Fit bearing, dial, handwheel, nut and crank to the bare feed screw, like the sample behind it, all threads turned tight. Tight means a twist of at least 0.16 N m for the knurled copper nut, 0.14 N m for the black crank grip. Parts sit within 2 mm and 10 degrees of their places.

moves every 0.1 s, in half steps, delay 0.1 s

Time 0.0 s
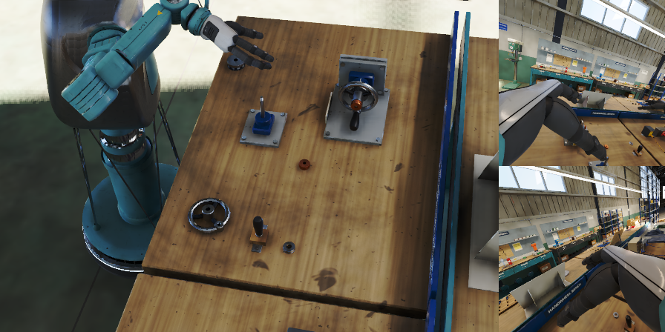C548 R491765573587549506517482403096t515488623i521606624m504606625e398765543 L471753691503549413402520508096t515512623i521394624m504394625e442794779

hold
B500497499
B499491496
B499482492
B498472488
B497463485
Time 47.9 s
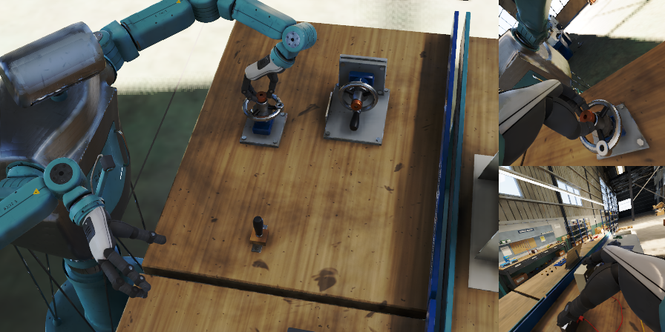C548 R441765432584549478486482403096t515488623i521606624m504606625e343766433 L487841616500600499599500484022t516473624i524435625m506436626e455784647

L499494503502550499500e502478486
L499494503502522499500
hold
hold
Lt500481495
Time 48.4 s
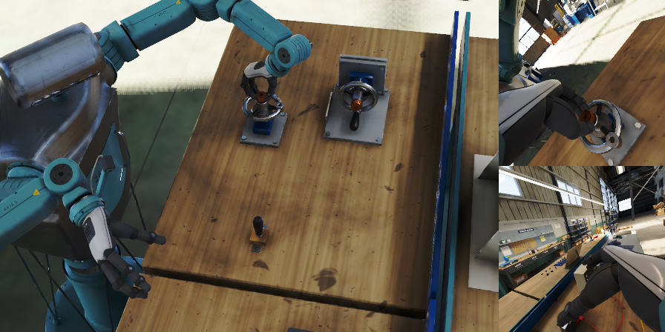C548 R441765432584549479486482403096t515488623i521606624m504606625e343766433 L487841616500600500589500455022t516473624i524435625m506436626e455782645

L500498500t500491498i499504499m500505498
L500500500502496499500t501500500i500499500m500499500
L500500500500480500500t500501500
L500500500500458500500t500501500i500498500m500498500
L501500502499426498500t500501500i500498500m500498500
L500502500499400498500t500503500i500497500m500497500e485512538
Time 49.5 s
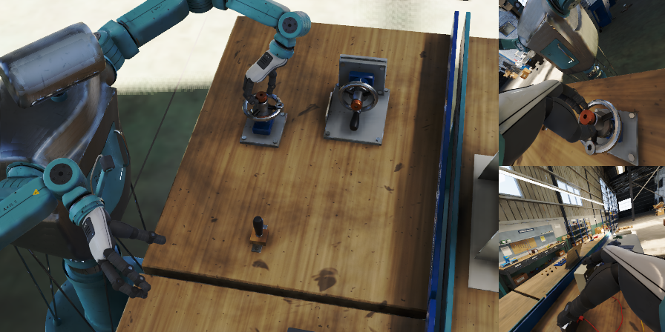C548 R441765432584549479486482403096t515488623i521606624m504606625e343765433 L487841616500600501571499570034t515478624i524429625m506429625e444785664

L498500501497384499500
L501502502500384500500
L502500499500386500500
L499500498499394498500
L497498499499402498500
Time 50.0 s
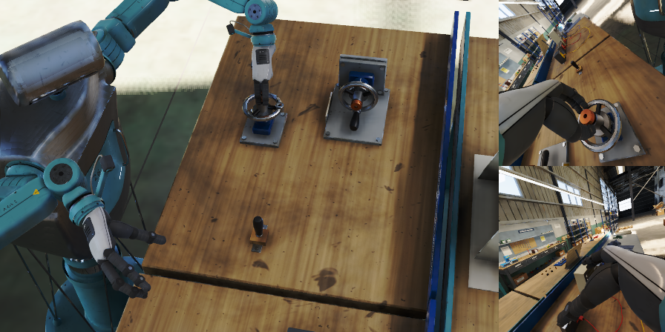C548 R441765432584549479486482403096t515488623i521606624m504606625e343765432 L487841616499600501475499597034t515478624i524429625m507429625e425790681

L500498500497406499500
L502500499498406501500
L500500500500406500500
L501498502500404500500e516500492
L503498501499402498500
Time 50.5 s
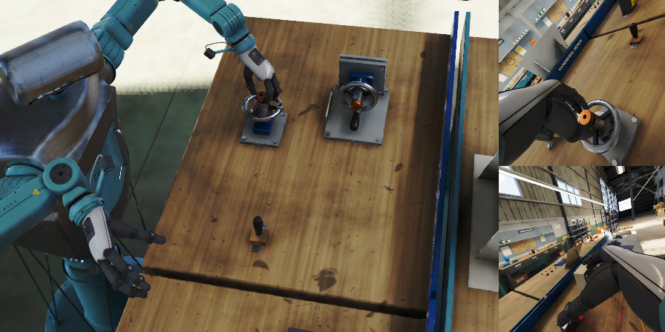C548 R441765432584549479486482403096t515488623i521606624m504606625e343765433 L487841616499600500411499545034t515478624i524429625m507429625e421792683

L503500501500396500500
L502498499500390500500
L500500500500384500500
L502502499500382500500e585450418
L500502500500382500500
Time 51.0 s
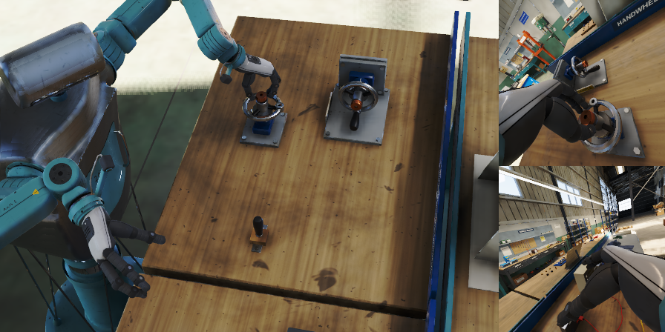C548 R441765432584549478486482403096t515488623i521606624m504606625e343766433 L487841616500600499413499451034t515478624i524429625m507429625e439783669

L500500500503384501500e568466410
L498500501501384502500e554470414
L498500501501382502500e541464418
L500500500503398501500e528476438
L501498497502422499500e519486456
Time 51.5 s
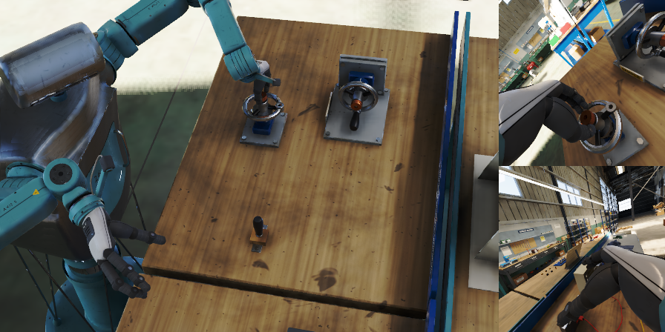C548 R441765432584549478486482403096t515488623i521606624m504606625e343765433 L487841616500600500499500400034t515478624i524429625m507429625e451775649

L498502501500452500500
L500500500500480500500
hold
L500500500500500500500
hold
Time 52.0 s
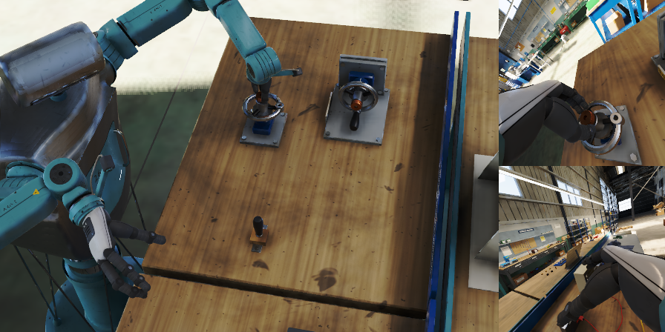C548 R441765432584549479486482403096t515488623i521606624m504606625e343765433 L487841616500600500528500404034t515478624i524429625m507429625e453775646

Lt500496500i500504500m500505500
L500500500500502500500
Li500504500m500505500
L500500500500504500500t500502500i500504500m500505500
L500500500500518500500i500504500m500505500
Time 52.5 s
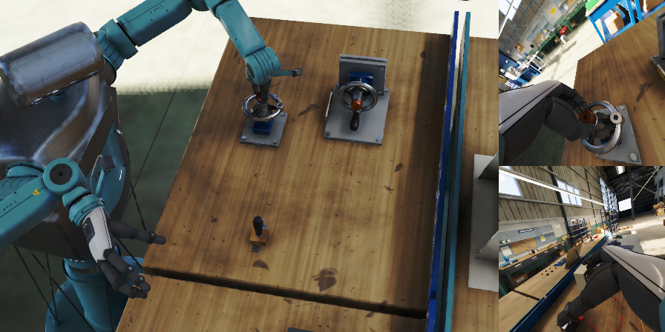C548 R441765432584549479486482403096t515488623i521606624m504606625e343765433 L487841616500600500527500404026t515476624i524434625m507434625e453775646

L500500500500538500500i500504500m499500500
L502500499500566500500t500499500i499500500m500501499e482488526
L502500499500594500500t500490499i499503499m500504498
L502500499498610501500t501484497i499506498m500508497
L500500500498614501500t501480495i499510497m499510496e448506578
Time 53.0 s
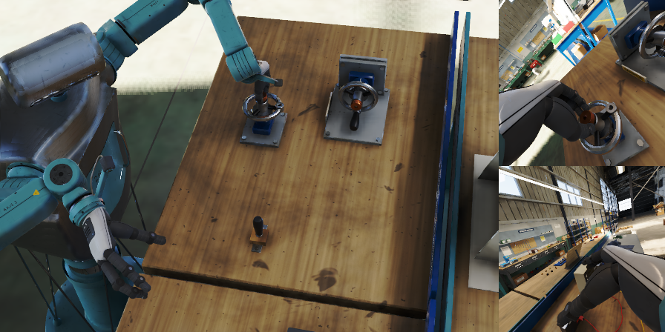C548 R441765432584549479486482403096t515488623i521606624m504606625e343766433 L487841616500600500462500408023t516474624i524436625m506436625e447774655

L500500500500614500500t501482495
L499500498500614500500t501480494i498510497m500511496e432552594
L500500500500616500500
L500500500500616500500t501481495m500511496
L500500500500612500500
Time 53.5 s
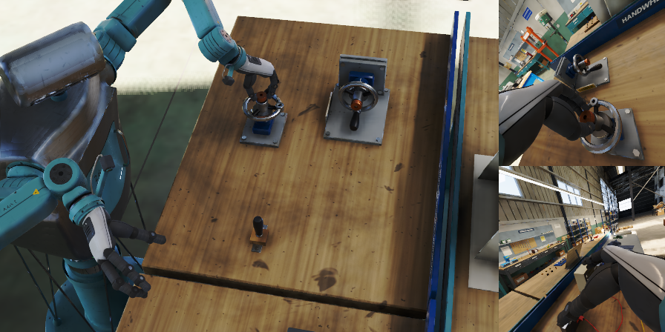C548 R441765432584549479486482403096t515488623i521606624m504606625e343766433 L487841616500600500401500487022t516474624i523436625m507436625e429786678

L500500500498606501500
L498500501498600501500
L498500501500596500500
L500500500500594500500
L500500500498592501500
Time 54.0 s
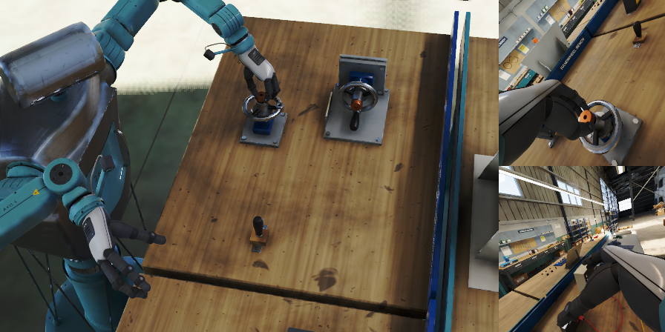C548 R441765432584549479486482403096t515488623i521606624m504606625e343766433 L487841616500600500429500570022t516473624i523436625m506436625e420793684

L500500500498592501500
L500500500500596500500
L500500500502606499500t499481494
L500500500500614500500
L501500502500616500500
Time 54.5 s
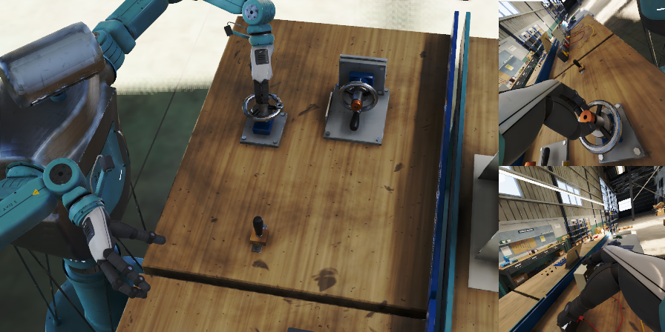C548 R441765432584549479486482403096t515488623i521606624m504606625e343765433 L487841616500600500512500599022t516473624i523436625m506436625e433790676

L501500502500616500500e578490427
L500500500502616499500
L500500500502616499500e567486417
L500500500503618501500
L501500502504618498500e544484426
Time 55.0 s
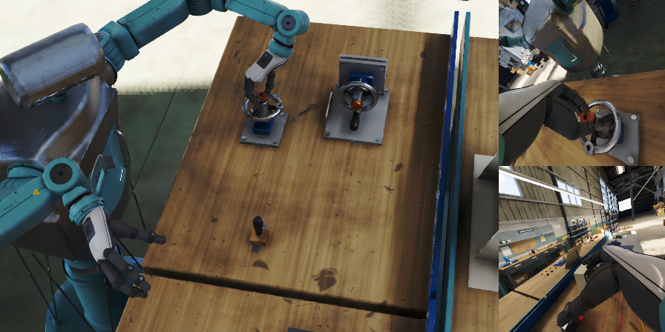C548 R441765432584549478486482403096t515488623i521606624m504606625e343766433 L487841616500600499592500540022t516473624i523436625m506436625e451788656

L501500502504616498500
L501500502502608499500e522478452
L500500500503586501500
L500500500504560498500e503478483
L500500500504530498500
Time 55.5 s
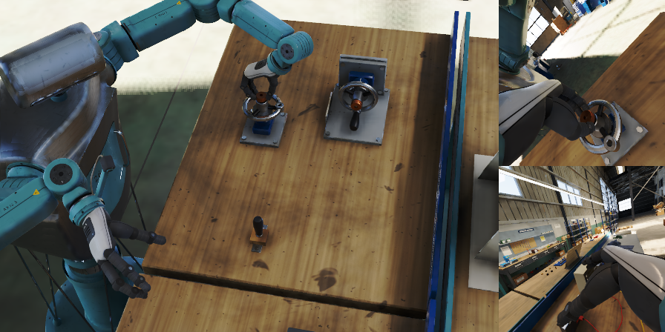C548 R441765432584549479486482403096t515488623i521606624m504606625e343766433 L487841616500600499591500459022t516473624i523436625m506437625e455783646

hold
hold
Lt499484495i499509497m500509496
L500500500500496500500t499493498i500504499m500504498
L500500500500480500500t500501500i500499500m500499500
L502500499500458500500
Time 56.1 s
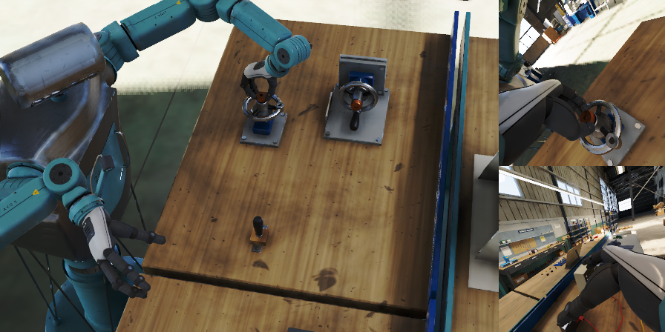C548 R441765432584549479486482403096t515488623i521606624m504606625e343766433 L487841616500600500591500458023t516474624i524436625m506436625e455783646

L502500499500426500500t501501500i499498500m500498500e493504517
L500500500500400500500t501502500i500498500m500498500
L500500500499386498500t501504500i500496500m500497500
L500500500500384500500t500503500e461508567
L501500502500384500500t499501500i500497500m500496500
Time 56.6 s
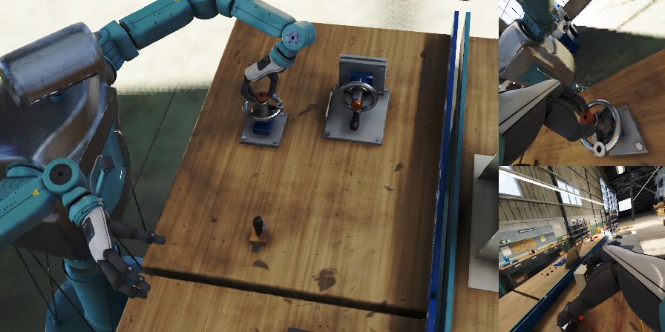C548 R441765432584549479486482403096t515488623i521606624m504606625e343766433 L487841616500600500594500535031t516478624i524432625m506432625e450785656

L500498500500384500500t499499500e439502580
L500500500500384500500
L501500502500384500500
L499502503500384500500
L500500500499386498500
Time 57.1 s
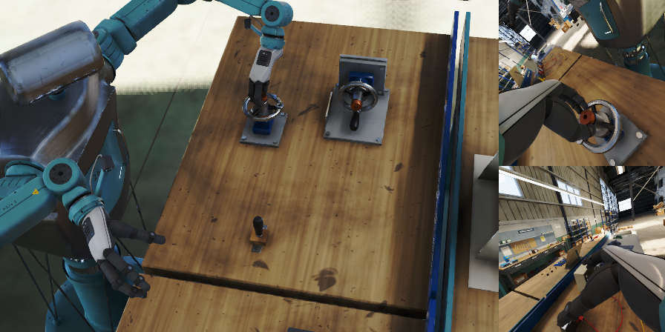C548 R441765432584549479486482403096t515488623i521606624m504606625e343765432 L487841616499600501515499599033t515478624i524429625m506429625e432788676

L499498498499396498500
L499498498497404499500
L500500500497410499500
L500500500498410501500
L500500500500410500500
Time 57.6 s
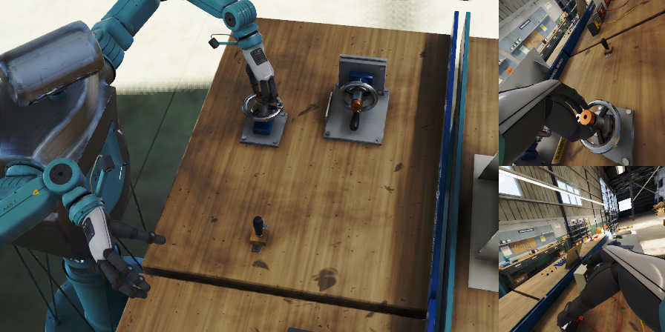C548 R441765432584549479486482403096t515488623i521606624m504606625e343765432 L487841616500600500432500574033t515477624i524429625m506429625e420793684

L500500500500408500500
L503500501500404500500
L503498501500398500500
L502500499500390500500
L502500499499386498500
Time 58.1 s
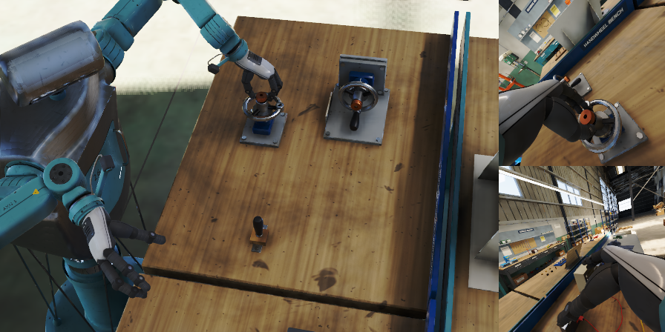C548 R441765432584549478486482403096t515488623i521606624m504606625e343765433 L487841616499600500400499495033t515477624i524429625m506429625e429788678

L502500499502384499500e587460418
L501500502500382500500e580458411
L501500502500382500500
L498498501501382502500e555468416
L497500499501382502500e545464417
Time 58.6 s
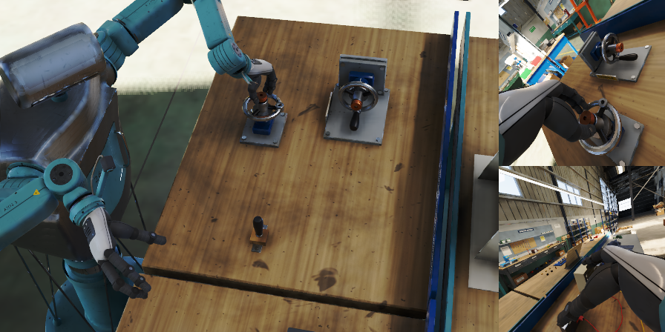C548 R441765432584549479486482403096t515488623i521606624m504606625e343766433 L487841616501600499454499411033t515477624i524429625m506429625e448779657

L499498498503394501500e529464431
L499500498502416499500
L500500500500446500500
L501500502500474500500
hold
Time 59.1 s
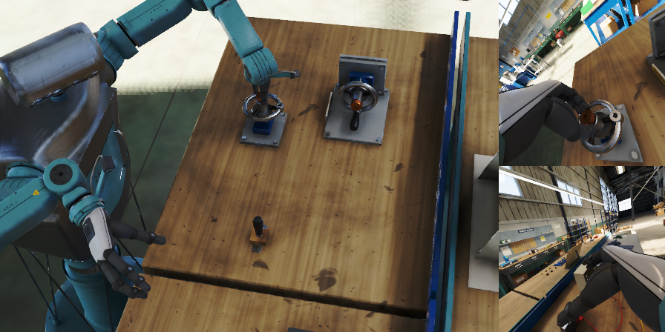C548 R441765432584549479486482403096t515488623i521606624m504606625e343766433 L487841616500600500527500404033t515477624i524429625m506429625e453776646

hold
L500500500500502500500t500498500i500502500m500502500
L500500500500504500500t500495500i500505500m500505500
Lm500505500
L500500500500506500500t500499500i500505500m500505500
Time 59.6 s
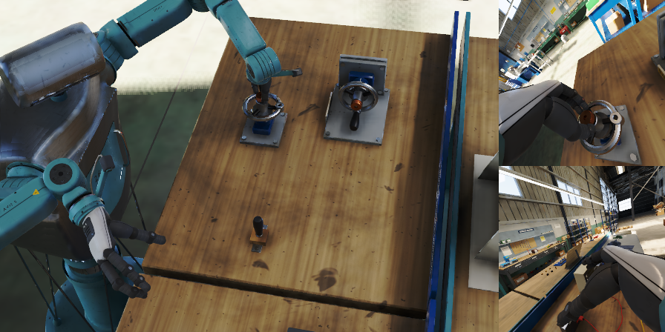C548 R441765432584549479486482403096t515488623i521606624m504606625e343766433 L487841616501600500527500404028t516475624i524433625m506432625e453776646

L500500500500524500500t500502500i500505500m500505500e494490505
L500500500500548500500t500497499i500502499m500502499
L500500500500580500500t500487497i499504498m500504498
L502502499500602500500t501480495i499508497m500507496
L500500500500612500500t501479494i499509497m499509496e456502570
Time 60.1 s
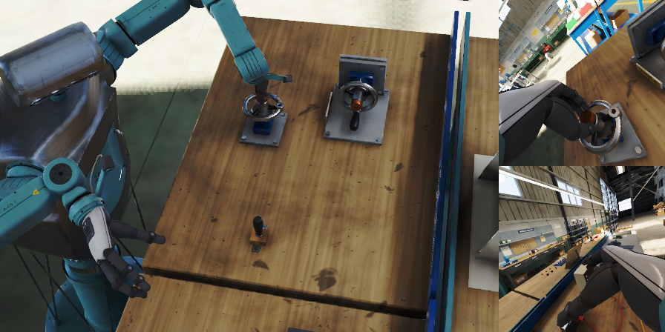C548 R441765432584549479486482403096t515488623i521606624m504606625e343766433 L487841616500600500483500401023t516474624i524435625m506435625e449774653

L501500502498614501500i499510497
L500500500498616501500
L500500500500616500500
L500500500500614500500
L500500500500614500500
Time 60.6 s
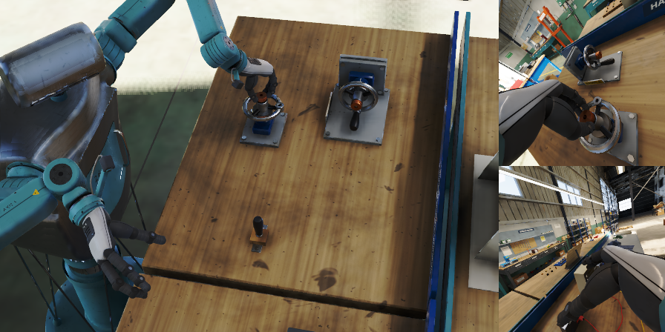C548 R441765432584549479486482403096t515488623i521606624m504606625e343766433 L487841616500600500406500465022t516473624i524436625m506436625e431783675

L500500500500610500500
L501500502500604500500
L500500500500598500500
L500500500500594500500
L500500500500594500500
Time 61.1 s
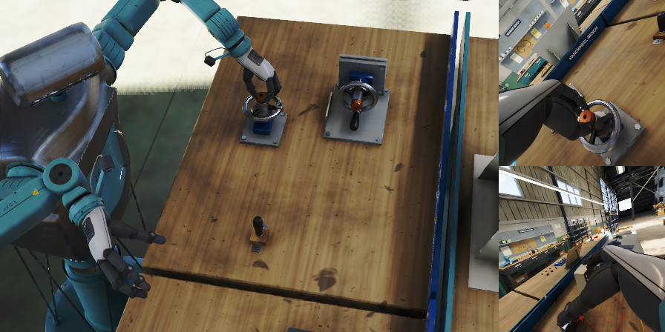C548 R441765432584549479486482403096t515488623i521606624m504606625e343766433 L487841616499600500417499555022t516473624i524436625m505436625e420793684

L500500500500594500500
L500500500499594498500
L500500500500600500500
L500500500500608500500
L500500500500616500500
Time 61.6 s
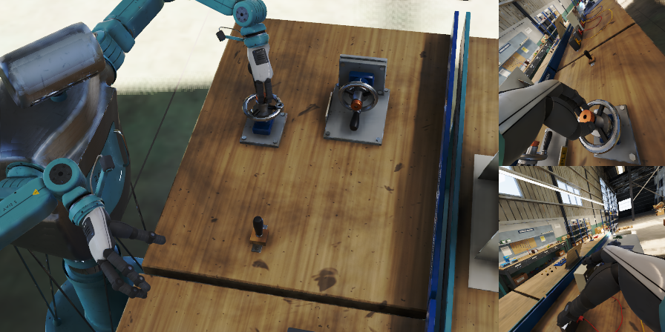C548 R441765432584549479486482403096t515488623i521606624m504606625e343766433 L487841616500600500488500599022t516472624i524436625m505436625e430790677

L500500500500618500500
L500500500500618500500
L500500500502616499500e572492419
L500500500503616501500t499481494e562480415
L498500501504618500500
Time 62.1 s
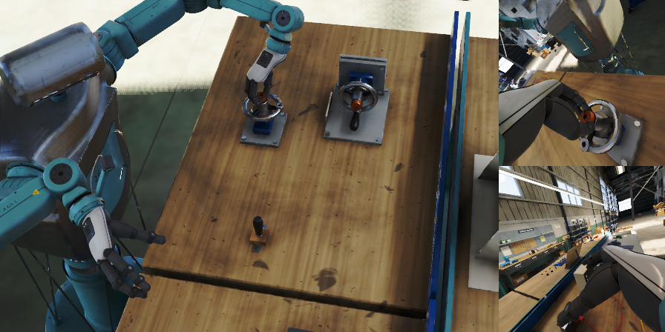C548 R441765432584549479486482403096t515488623i521606624m504606625e343766433 L487841616500600499580500560022t516472624i524435625m505436625e449788658

L498500501504618498500
L500500500502616499500e529488444
L500500500503600501500e519478456
L500498500504578500500e509476472
L498498501504548498500
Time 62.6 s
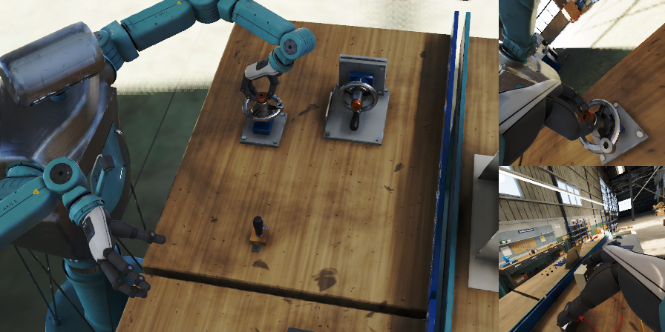C548 R441765432584549478486482403096t515488623i521606624m504606625e343765433 L487841616500600499595500469022t516472624i524436625m505436625e455784646

L498500501502520499500
hold
hold
Lt500487497i499507499m501505499
L500498500502496499500t500497500i500502500m500501500
L500498500502480499500t500501500i500499500m500499500
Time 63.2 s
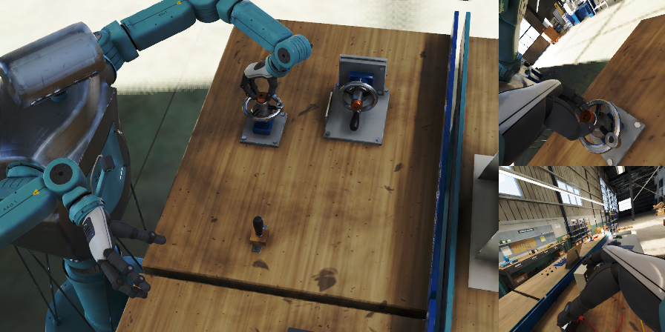C548 R441765432584549479486482403096t515488623i521606624m504606625e343766433 L487841616500600499590500456023t516473624i524436625m506435625e455784646

L500500500502458499500i500499499m499499499e498500505
L500500500502426499500t500501499i500498499m500498499
L500500500502400499500t500502500i500497500m500498500e485506534
L499500503500388500500t500503500m500498500
L499500503500384500500t500502500e463508566
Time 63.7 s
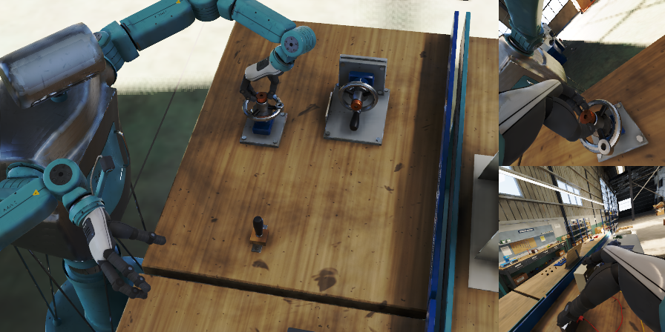C548 R441765432584549479486482403096t515488623i521606624m504606625e343766433 L487841616501600501599499514028t515476624i524432625m506433625e452785652

L500500500498384501500i500498500m500498500
L500500500498384501500m501498500e440502579
L500500500500384500500
L498500501500384500500m501498501
L498502501500384500500i499499501
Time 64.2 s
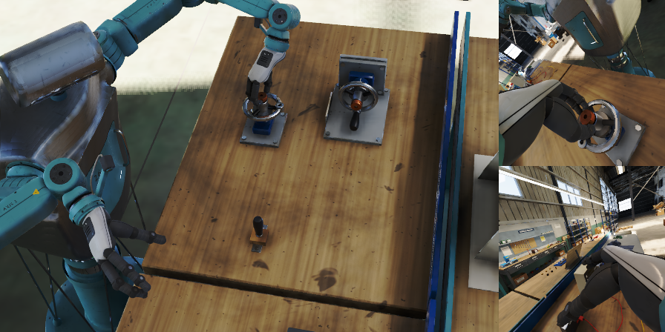C548 R441765432584549479486482403096t515488623i521606624m504606625e343765433 L487841616499600501536499593032t515477624i524430625m506430625e436787672

L500500500499386498500
L500498500499396498500
L500498500499406498500
L502500499498410501500
L501500497498410501500
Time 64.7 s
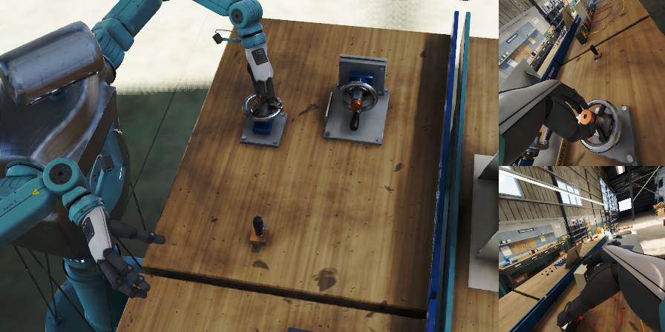C548 R441765432584549479486482403096t515488623i521606624m504606625e343765433 L487841616500600501445499584033t515477624i524429626m507429626e421792683

L500500500500410500500
L501500502500406500500
L501500502500404500500e533492485
L502500499499398498500
L502500499499390498500
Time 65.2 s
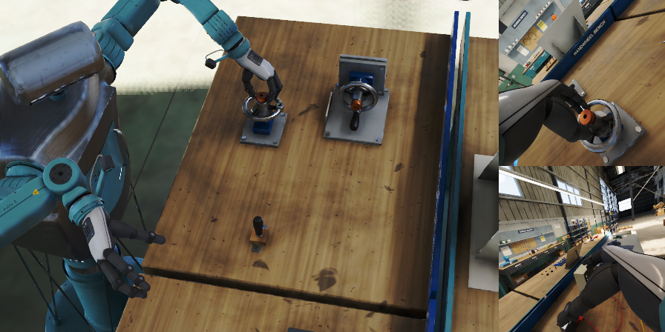C548 R441765432584549479486482403096t515488623i521606624m504606625e343766433 L487842616499600500401499515033t515477624i523429626m507429626e425791681

L502498499500386500500
L500500500500384500500e586450419
L501500502502382499500
L501498502503382501500e571466411
L500502500501382502500e556464413
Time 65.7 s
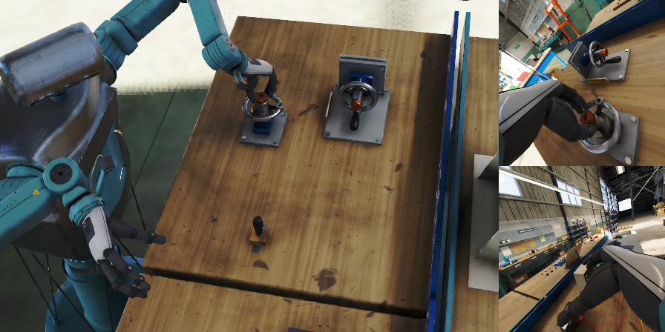C548 R441765432584549478486482403096t515488623i521606624m504606625e343765433 L487841616501600499437500423033t515477624i523429626m507429626e445781661

L500500500501382502500e544460415
L499498498500394500500e530470433
L499498498500416500500e520484453
L498500501500446500500e512492470
L501500502500476500500
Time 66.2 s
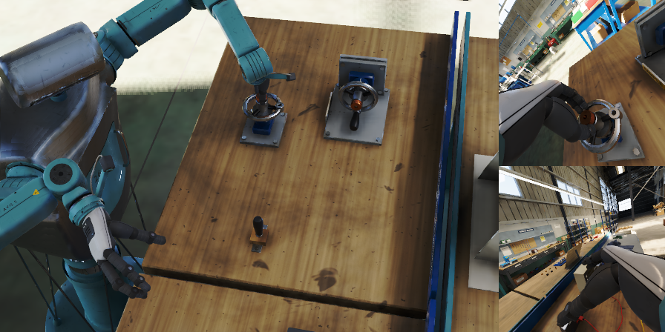C548 R441765432584549478486482403096t515488623i521606624m504606625e343766433 L487841616500600500522500402033t515477624i523429626m507429626e452775646

L500500500500494500500
hold
hold
Lt500496501i500507500m500506500
L500500500500502500500
Lt500496500i500507499m500506499
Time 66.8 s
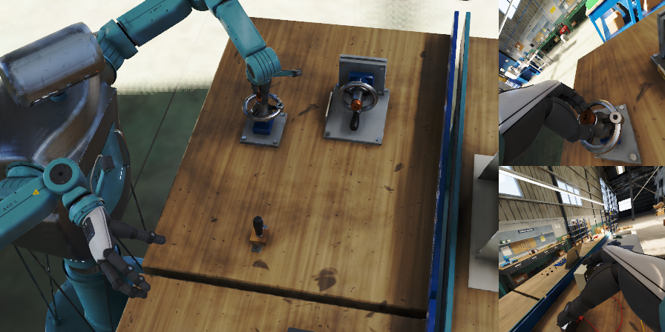C548 R441765432584549479486482403096t515488623i521606624m504606625e343766433 L487841616500600500528500404029t515476624i524432626m507432626e453774646

L501500502500506500500t500500499i500505500m500506500
L500500500500526500500t500496499i500504499m500502499
L500500500500550500500t501487497i499507498m499504498
L502500499500578500500t501479495i499510497m499507497e478488533
L502500499500602500500t502477493i498511496m499509496
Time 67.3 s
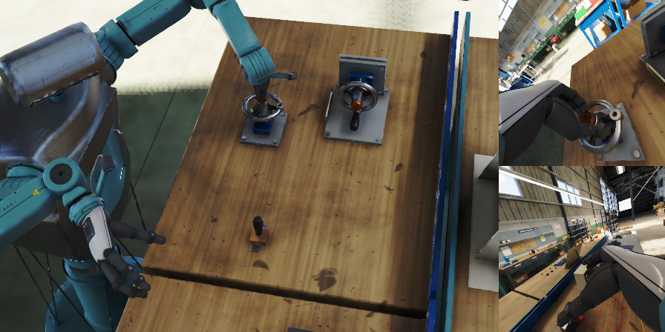C548 R441765432584549479486482403096t515488623i521606624m504606625e343766433 L487841616500600500502500400023t516474624i524436626m506436625e450773650

L500500500500612500500
L500500500500614500500i498511496
L500500500500616500500t501479494
L500500500498616501500e427566597
L500500500498614501500
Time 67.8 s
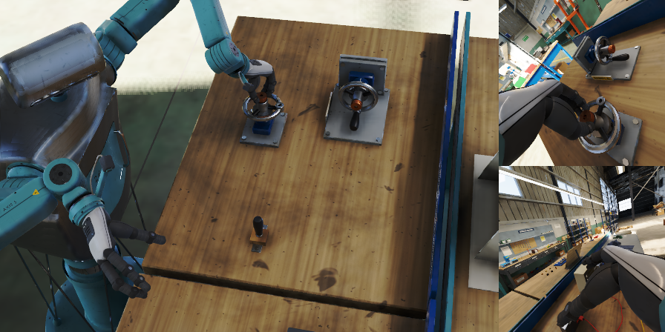C548 R441765432584549479486482403096t515488623i521606624m504606625e343766433 L487842616500600500416500446022t516473624i524436625m506436625e436781671

L501500502500614500500
L500500500499610498500
L500500500499604498500
L501500502500598500500
L500500500500594500500
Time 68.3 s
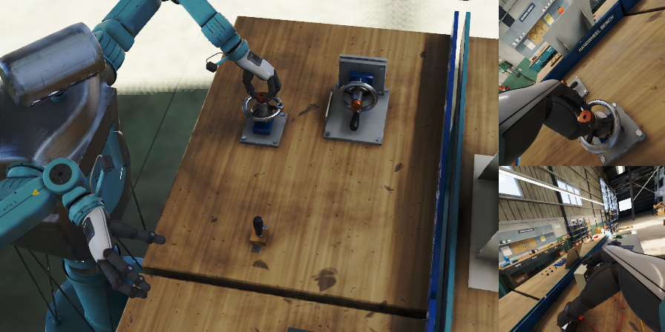C548 R441765432584549479486482403096t515488623i521606624m504606625e343766433 L487842616500600500409500541022t516473624i524436625m506436625e420793684

L500500500500594500500
L501500502500596500500
L503500501500596500500
L500500500500602500500
L500500500500612500500
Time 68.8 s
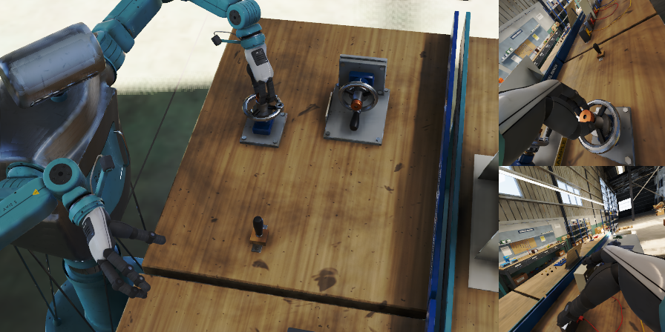C548 R441765432584549479486482403096t515488623i521606624m504606625e343766433 L487842616499600500471500596022t516472624i524436625m506436625e427792680

L500500500500616500500
L500500500500618500500t499480494i498513496
L500500500502618499500
L499500498502618499500e571486417
L499500498503616501500
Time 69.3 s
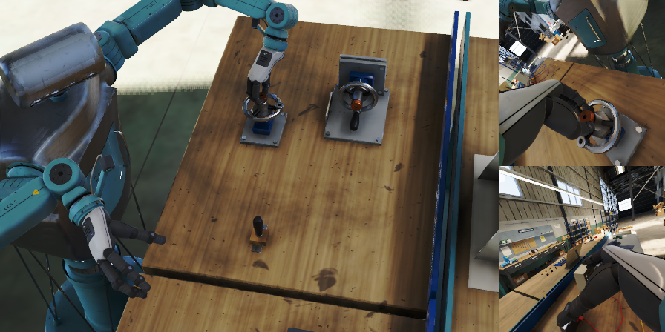C548 R441765432584549478486482403096t515488623i521606624m504606625e343766433 L487842616500600499568500574022t516472624i525436625m506436625e446790662

L500500500503616501500e553484420
L500500500503618501500
L500500500504616498500e528476442
L500498500504598498500e516472459
L500498500504576500500
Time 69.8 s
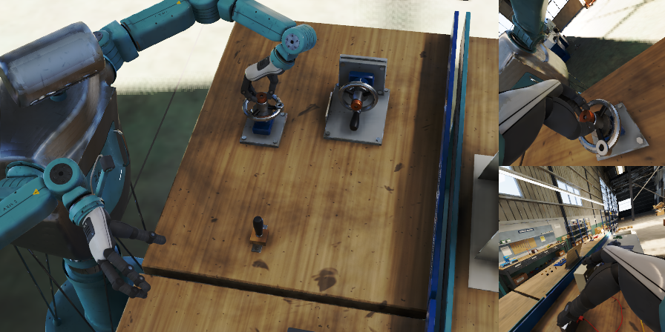C548 R441765432584549479486482403096t515488623i521606624m504606625e343765433 L487842616500600499598499480022t515472624i525436625m506436625e455785647

L500498500503544501500e502482486
L500498500502518499500
hold
hold
Lt500482495i498511497m500508498
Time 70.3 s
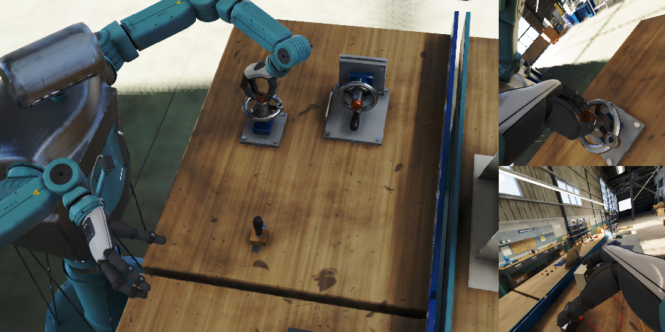C548 R441765432584549479486482403096t515488623i521606624m504606625e343766433 L487842616500600500589499455022t515472624i525436625m506436625e455783645

L498500501503496501500t500493498i499504499m500503499
L498500501501480502500t500501500i500499500m500500499
L499500498500458500500m500499500
L500500500499424498500t500501500i500498500m500498500
L500500500500396500500t501501500i500498500m500498500e484508536
